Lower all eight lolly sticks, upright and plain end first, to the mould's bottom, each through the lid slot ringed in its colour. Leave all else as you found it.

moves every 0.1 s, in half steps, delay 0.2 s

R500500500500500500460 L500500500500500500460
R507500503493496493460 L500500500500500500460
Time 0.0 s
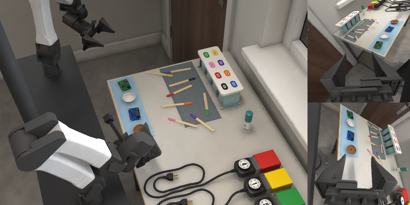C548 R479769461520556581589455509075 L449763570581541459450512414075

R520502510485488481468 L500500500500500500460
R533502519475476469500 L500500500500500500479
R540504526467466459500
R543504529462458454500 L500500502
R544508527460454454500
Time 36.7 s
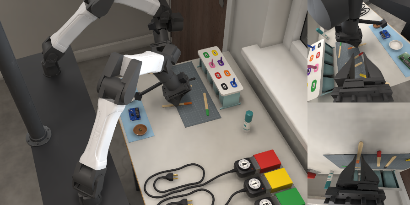C548 R513792508549587507492496600015 L503768533514552416402516493027

hold
hold
hold
R495522495500500502497
hold
R493522497497500504500
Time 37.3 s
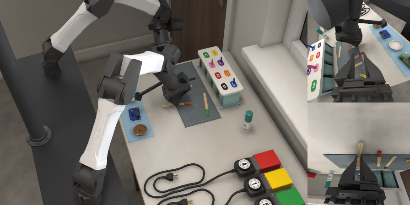C548 R513792508549587507492497600009 L503768533514552416402516493027

hold
hold
R492498486499510504500
R487478471499522504500
R475474438497546504500
R472476415498564500500
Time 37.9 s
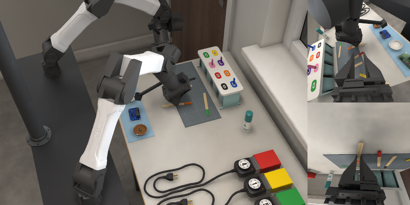C548 R513792508549587507494496600009 L503768533514552416402516493027

R477488420498566498500
R486500444503552496500
R495512473503530496500
R499518485500514498500
R503516494
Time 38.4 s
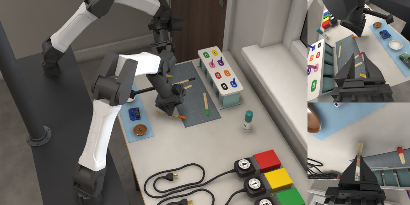C548 R508790493546588485535498594009 L503768533514552416402516493027

R504518499500502500518
R503518496
hold
hold
hold
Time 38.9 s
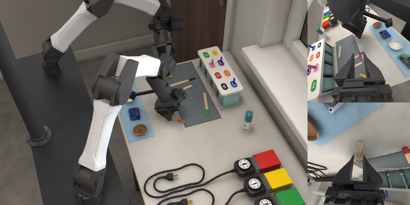C548 R508793492546587483540496591027 L503768533514552416402516493027

hold
R501488494499502504500
R505468493500500510500
R514462492505500529500
R522464492512500545500
R530470492518502556500
R531480490521502559500
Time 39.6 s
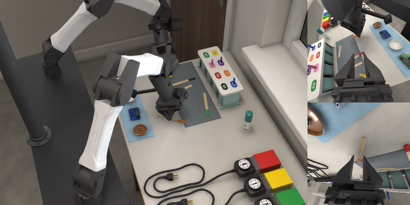C548 R508790490538591483541500591027 L503768533514552416402516493027

R529492489525502560500
R525498486528502556500
R518504489523502547500
R511508494518500536500
R507508495510500520500
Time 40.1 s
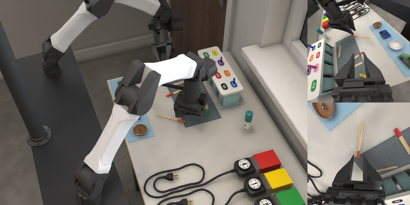C548 R515785488493600501541502591027 L503768533514552416402516493027

hold
hold
hold
R496516497
R494530497
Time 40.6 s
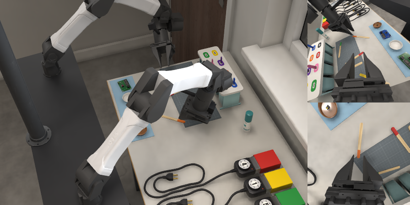C548 R517786487478597509541501591027 L503768533514552416402516493027

R493536495
R497530495502500502496
R496526499502498502500
R498524500500498502496
R498524498500500502496
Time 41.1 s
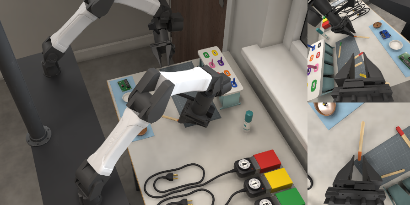C548 R516791487478597510541500591023 L503768533514552416402516493027

R501524496500500502496
R498518498500500502496
R499518496498500502496
R497518495498500502496
R499518494498500502497
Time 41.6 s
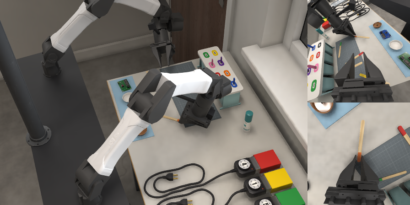C548 R516794487478597511541499591013 L503768533514552416402516493027

R495520493496500501497
R498518491496500501500
hold
R498520491495500503497
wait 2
R500492498497494495500
R504466503498488487500
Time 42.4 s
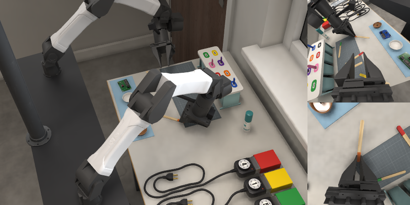C548 R516794488477597511541499591009 L503768533514552416402516493027

R516440513504478468500
R527420532511466451500
R532410545514458438500
R535412552512458435500
R535418552509460434500
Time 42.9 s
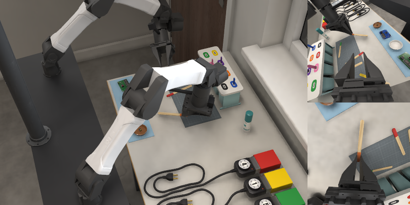C548 R519784491496599512525489596009 L503768533514552416402516493027

R537422552505462434500
R539422552503466431500
R540418557503470429500
R543412561504476427500
R547408564504482425500
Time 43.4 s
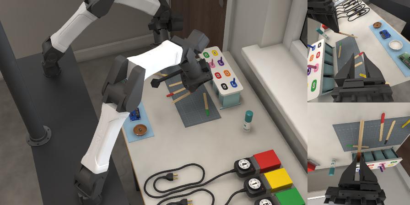C548 R528766503543587523486481597009 L503768533514552416402516493027

R552408569505490423500
R558412570506496424500
R573428567512506429500
R586456559514512439500
R583494543509510463500
